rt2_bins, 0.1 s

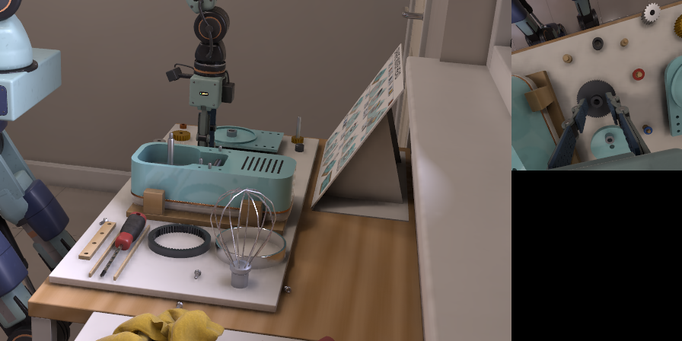R 433 87 772, -1 1 -100, 4 100 1, 42. Base. Camera 687 -1519 1366, -8 93 -35, 99 11 6

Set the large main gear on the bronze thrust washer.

0 128 128 128 128 128 128 218 128 128 128
